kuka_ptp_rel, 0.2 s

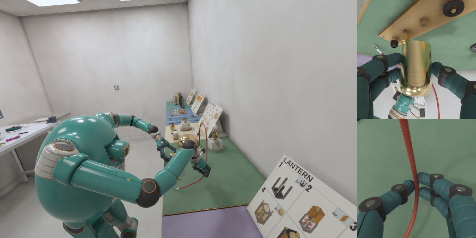R joints 71 24 -52 78 -126 73 -82, 580 30 64, 33 31 -89, 77 -64 6, 1, tips 0 -10 147, 12 8 147, -12 9 148. L joints 16 73 -25 132 -119 38 97, 400 189 90, 50 -58 -64, 74 67 -4, 37, tips 0 28 145, 12 -27 146, -12 -27 146. Torso joints 473. Base. Camera 453 -738 643, 1 95 -30, 99 -5 -10

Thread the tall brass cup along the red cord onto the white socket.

R: PTP_REL {A1 -0.50, A2 2.43, A3 4.93, A4 0.78, A5 5.84, A6 2.61, A7 1.44}
R: GRIP(0.0)
L: PTP_REL {A1 3.65, A2 3.53, A3 -2.68, A4 -4.19, A5 19.53, A6 -3.07, A7 -15.17}
L: GRIP(22.0)
L: SET_index({index_x 0.0, index_y -1.4, index_z 0.8})
L: SET_middle({middle_x 0.0, middle_y -1.3, middle_z 0.8})
